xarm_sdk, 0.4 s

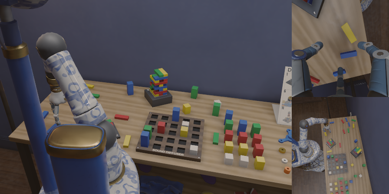R 414 270 86, 0 -1 -100, -47 88 -1, 100, tips 0 -58 147, 50 29 147, -50 29 147. Base. Camera -674 -199 915, 84 5 -54, 6 -100 0
arm.set_servo_cartesian([414.1, 269.6, 86.1, -179.4, -0.5, -152.1])
arm.set_gripper_position(596)
arm.move_thumb(0.0, -57.8, 147.0)
arm.move_index(50.0, 29.2, 146.9)
arm.move_middle(-50.0, 28.8, 146.7)
base.move(0.0, 0.0, 0.0)

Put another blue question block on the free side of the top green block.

arm.set_servo_cartesian([419.0, 349.3, 51.0, -179.7, -0.2, -139.8])
arm.move_thumb(0.0, -57.9, 147.0)
arm.move_index(49.9, 29.8, 146.8)
arm.move_middle(-50.0, 29.0, 146.7)
